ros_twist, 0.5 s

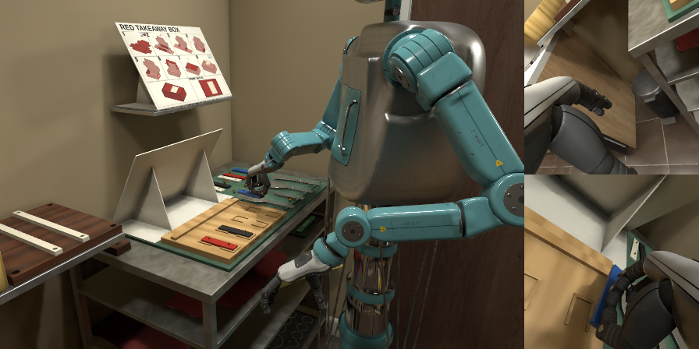R 351 -194 945, 1 -2 -100, 68 -73 2, 0, tips 18 38 105, 21 53 108, 6 45 63. L 270 330 904, 0 0 -100, -100 0 0, 96, tips 15 12 123, 21 -106 124, 4 -106 125. Base. Camera 347 1008 1432, -1 -95 -32, -100 1 0

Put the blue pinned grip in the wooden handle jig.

right_twist: {linear: {x: -0.013, y: 0.178, z: -0.036}, angular: {x: 0.03, y: 0.02, z: 0.53}}
right_gripper: {position: 0.000}
right_thumb: {thumb_x: 0.004, thumb_y: 0.000, thumb_z: 0.000}
right_index: {index_x: 0.000, index_y: 0.000, index_z: 0.000}
right_middle: {middle_x: 0.000, middle_y: 0.000, middle_z: 0.000}
left_twist: {linear: {x: 0.000, y: 0.000, z: 0.000}, angular: {x: 0.00, y: 0.00, z: 0.00}}
left_gripper: {position: 0.096}
left_thumb: {thumb_x: 0.000, thumb_y: 0.000, thumb_z: 0.000}
left_index: {index_x: 0.000, index_y: 0.000, index_z: 0.000}
left_middle: {middle_x: 0.000, middle_y: 0.000, middle_z: 0.000}
cmd_vel: {linear: {x: 0.000, y: 0.000}, angular: {z: 0.000}}
